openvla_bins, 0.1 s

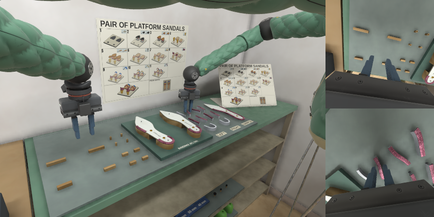R 144 8 1083, -4 93 37, 97 -6 25, 19. L -254 78 609, -4 93 37, 80 -19 57, 34. Camera 441, 4 -93 -37

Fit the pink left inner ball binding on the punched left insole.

128 128 128 128 128 127 13 128 128 128 128 128 128 78
